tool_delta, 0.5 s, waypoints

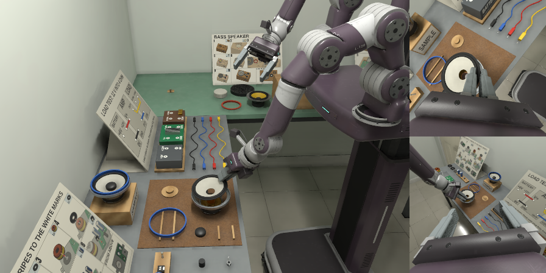R 145 408 1072, -57 54 -61, -80 -23 55, 94. L 51 679 841, -52 79 33, 81 33 48, 12. Base. Camera 788, -1 53 85, 100 2 0

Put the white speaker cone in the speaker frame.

R500501500500500500500 L494503508500500500496 B500500500
